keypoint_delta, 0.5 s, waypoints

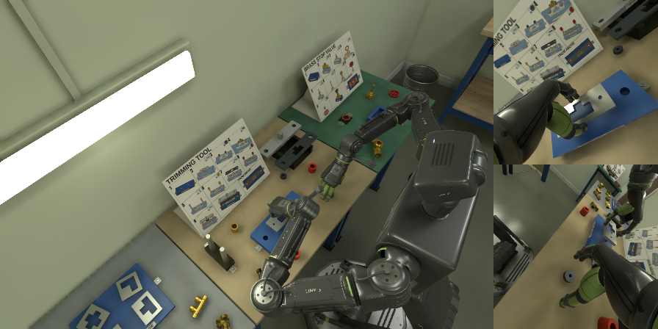R 294 1102 685, 1 100 0, -68 1 -74, 90, tips 15 -6 124, 24 96 126, 6 100 125, -10 40 66, -21 39 60. L 74 1066 560, 0 100 1, 74 0 -68, 52, tips 15 -13 124, 24 -80 125, 6 -80 125, -10 -43 56, -22 -42 51. Base. Camera 1143, -5 79 60, 100 6 0

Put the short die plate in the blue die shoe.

R500500500472501471527500531t500522500i500481500m500481500r500500500l500500501 L500499500489500510510500490t503464491i498518497m500518496r500501500l501501501 B500501500
